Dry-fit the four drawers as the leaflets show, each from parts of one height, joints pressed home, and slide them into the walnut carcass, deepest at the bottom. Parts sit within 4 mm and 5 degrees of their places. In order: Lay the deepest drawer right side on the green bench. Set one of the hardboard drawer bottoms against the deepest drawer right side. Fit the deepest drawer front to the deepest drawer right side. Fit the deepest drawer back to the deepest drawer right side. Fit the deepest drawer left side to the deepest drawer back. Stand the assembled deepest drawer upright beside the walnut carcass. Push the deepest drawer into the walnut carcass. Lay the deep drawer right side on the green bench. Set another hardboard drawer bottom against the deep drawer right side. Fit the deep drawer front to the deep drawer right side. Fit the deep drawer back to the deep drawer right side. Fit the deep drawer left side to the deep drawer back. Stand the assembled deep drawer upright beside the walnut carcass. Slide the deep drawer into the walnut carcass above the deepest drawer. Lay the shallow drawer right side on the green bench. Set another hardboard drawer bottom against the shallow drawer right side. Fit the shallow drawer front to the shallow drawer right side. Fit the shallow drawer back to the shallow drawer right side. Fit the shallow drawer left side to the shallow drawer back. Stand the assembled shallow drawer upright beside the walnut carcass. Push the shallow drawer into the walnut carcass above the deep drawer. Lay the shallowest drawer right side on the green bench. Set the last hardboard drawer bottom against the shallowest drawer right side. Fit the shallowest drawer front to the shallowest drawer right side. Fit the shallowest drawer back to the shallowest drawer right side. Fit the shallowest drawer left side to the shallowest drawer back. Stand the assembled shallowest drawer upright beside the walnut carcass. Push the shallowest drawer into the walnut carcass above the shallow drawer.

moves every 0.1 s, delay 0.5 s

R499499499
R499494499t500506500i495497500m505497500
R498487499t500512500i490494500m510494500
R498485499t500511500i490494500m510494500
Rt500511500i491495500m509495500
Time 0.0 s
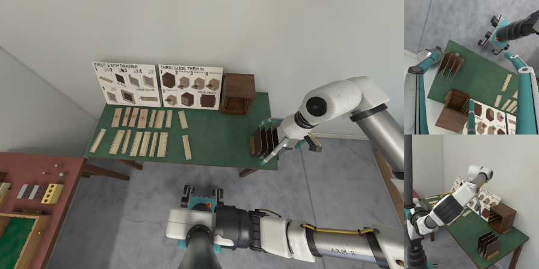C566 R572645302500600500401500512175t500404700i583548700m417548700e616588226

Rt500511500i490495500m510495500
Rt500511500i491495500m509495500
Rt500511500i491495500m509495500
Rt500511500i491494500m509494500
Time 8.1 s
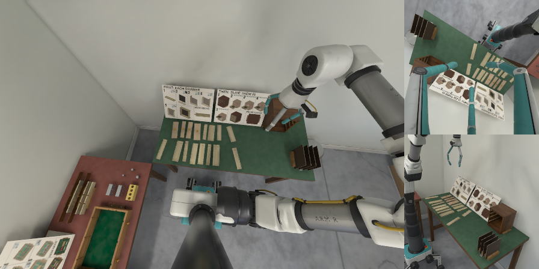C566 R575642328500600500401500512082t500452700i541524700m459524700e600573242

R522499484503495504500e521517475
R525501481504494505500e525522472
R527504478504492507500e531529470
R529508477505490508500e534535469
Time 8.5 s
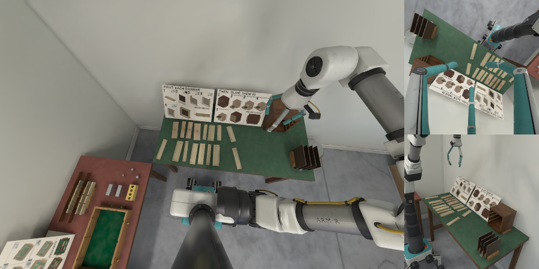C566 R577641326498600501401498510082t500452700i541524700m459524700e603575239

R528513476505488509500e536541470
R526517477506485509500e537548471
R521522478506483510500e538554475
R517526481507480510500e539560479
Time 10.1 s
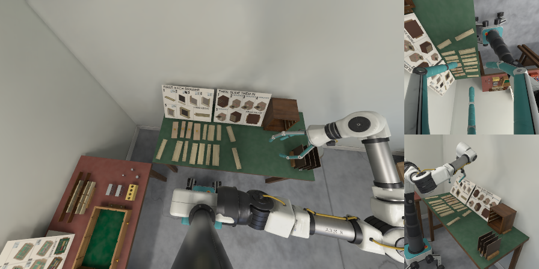C566 R586670311451587507444475421082t500452700i541524700m459524700e643643228

R445507509517455495500e491494556
R447504505517456493500e488478552
R449502501517456491500e485477553
R453502501516458490500e481479553
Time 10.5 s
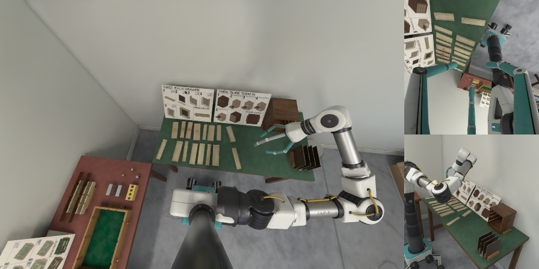C566 R569678315450586497493492401082t500452700i541524700m459524700e644661253

R459502501514461489500e479478550
R465501499513464489500e476475544
R469500497512466488500e477472538
R474500497511469488500e477473533
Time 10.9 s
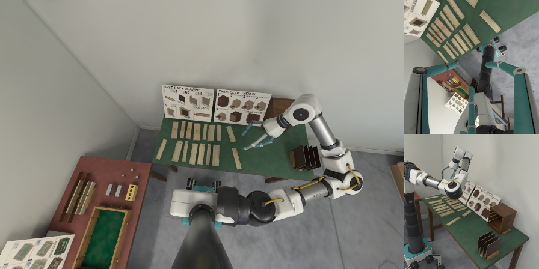C566 R553680317460591490544510411082t500452700i541524700m459524700e639658275

R478500497510473488500e478472527
R482500497508477489500e480476522
R486500498507480490500e483477516
R489499498505483492500e486482512
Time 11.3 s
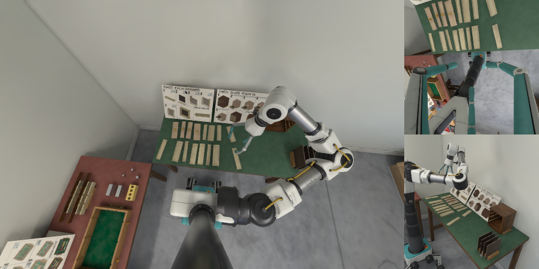C566 R542681317477597491579513441082t500452700i541524700m459524700e631649292

R491499498504487493500e490485508
R493500498503491495500e493490505
R496499498502495497500
R497499499
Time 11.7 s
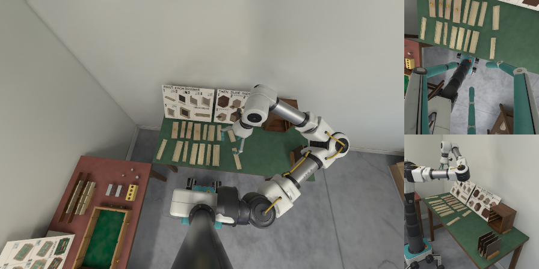C566 R537682317492600496594506468082t500452700i541524700m459524700e623640302

hold
hold
hold
hold
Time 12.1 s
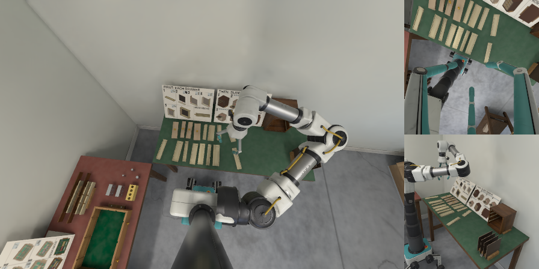C567 R536682317500600500598500480082t500452700i541524700m459524700e619635305

hold
R498499498
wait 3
R498499499
R496501502
R491504508
R485510516
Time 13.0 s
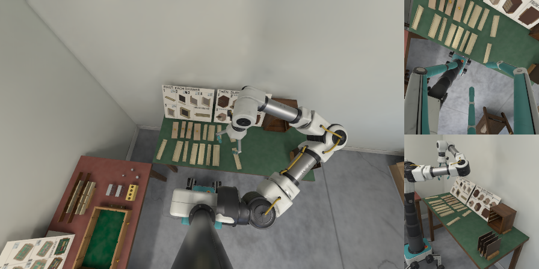C566 R535682317500600500598500481082t500452700i541524700m459524700e619635306

R476517525499501501500e486516519
R468526533e477523527
R459536540499501502500e471532532
R451546545499502502500e462535535
R444556546e455542536
R438566544500502501500
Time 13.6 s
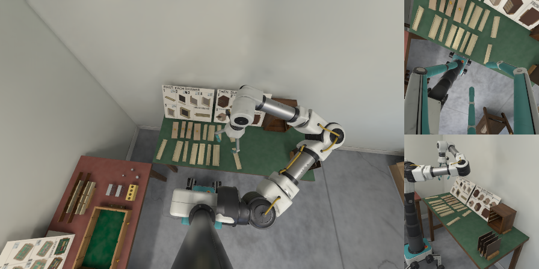C566 R532684320500600500598500481082t500452700i541524700m459524700e615637310

R432576540e444556531
R428583534501501500500e439561526
R425588525e433565520
R425589515e432563512
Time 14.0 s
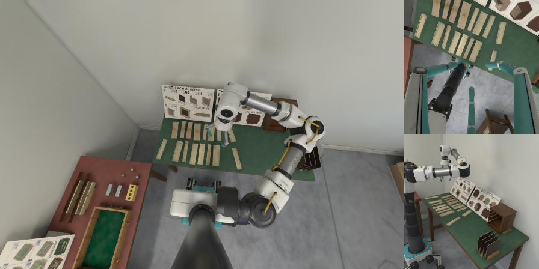C567 R519697334498600497598502479082t500452700i541524700m459524700e602647322

R426588505502500500500e432562504
R428583497503499500500e434558497
R432576490503498499500e437553491
R438567485503498499500e442546487
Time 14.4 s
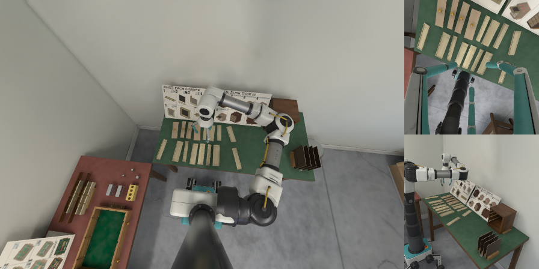C567 R497723347498600496597501477082t500452700i541524700m459524700e580667332

R445556482503498500500e449539485
R454546482503498500500e458531485
R464534484503498500500e467523487
R474523487e477516490
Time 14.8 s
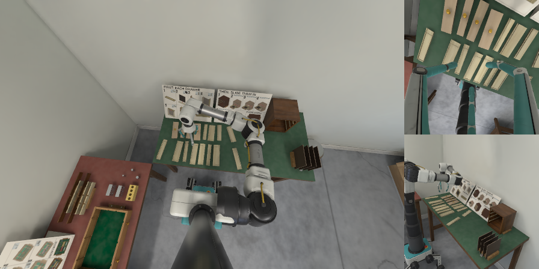C567 R473752349499600496597500478082t500452700i541524700m459524700e557686332

R485513492
hold
hold
R499500499
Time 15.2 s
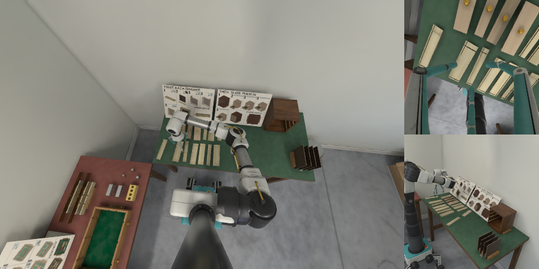C567 R456771344500600498598499480082t500452700i541524700m459524700e542697328

hold
hold
hold
hold
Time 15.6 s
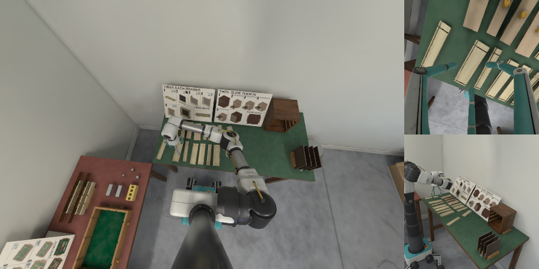C567 R451775342500600499598500481082t500452700i541524700m459524700e539699326

R500499499
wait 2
R503508498
R505517497
R507524496
R507526496501500500500
R505524496
R503523497
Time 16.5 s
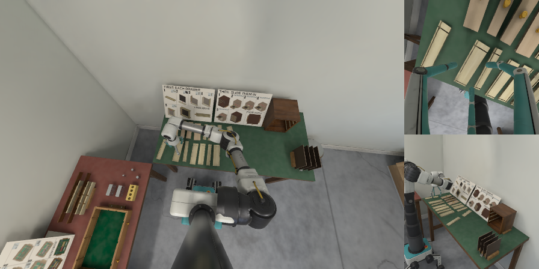C567 R451776342500600500598500481082t500452700i541524700m459524700e539700326

R501520498
R500516499
R499510499
hold
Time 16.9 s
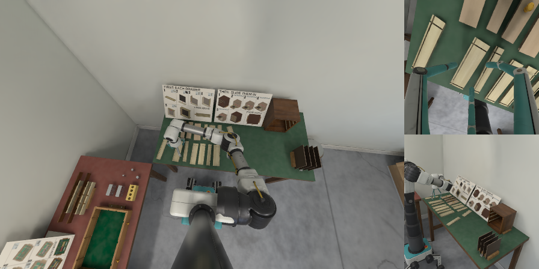C567 R453784341500600500598500481082t500452700i541524700m459524700e541703324

hold
hold
hold
R500500499
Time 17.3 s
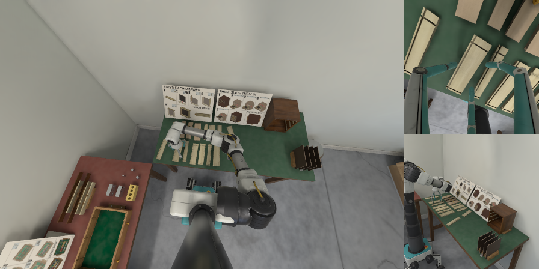C567 R454791341500600500598500481082t500452700i541524700m459524700e541706323

R499501499
hold
R499502499
hold
R499502499
R499502499
R499502499
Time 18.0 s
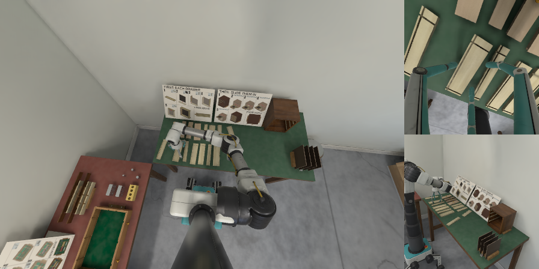C567 R454791341500600500598500481082t500452700i541524700m459524700e540706323

R499502499
hold
R499501499
R499501499
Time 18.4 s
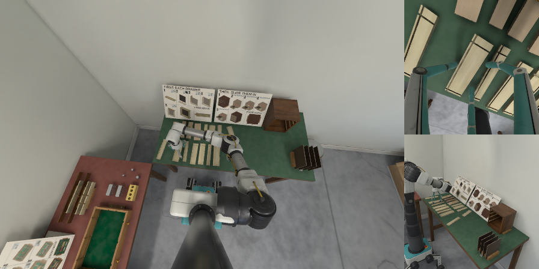C567 R454792341500600500598500481082t500452700i541524700m459524700e540706323

R499502499
R499502499
R499502499
R500502499
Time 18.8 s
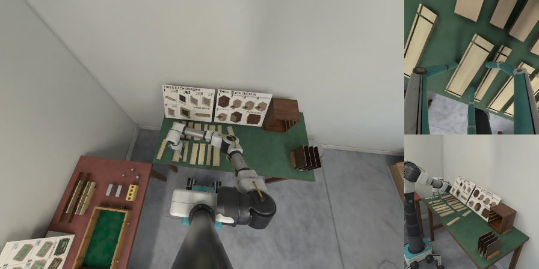C567 R454793340500600500598500481082t500452700i541524700m459524700e540707322

R500502499
hold
R499502499
hold
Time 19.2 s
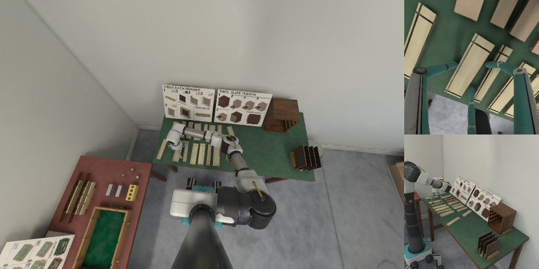C567 R453794340500600500598500481082t500452700i541524700m459524700e540707322

R499499499
Rm499500500
hold
hold
hold
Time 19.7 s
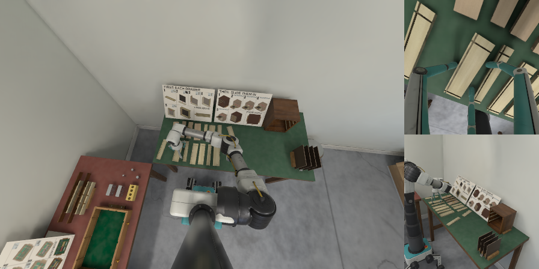C567 R453795340500600500598500481082t500452700i541524700m460524699e540707322

hold
R499499500t500501500i499499500m501499500
Rt500505500i496497500m504497500
hold
Rt500505500i496497500m504498500
Rt500505500i495497500m504498500
Rt500505500m504498500
Rt500500499i495497500m504497500
Rm499500500
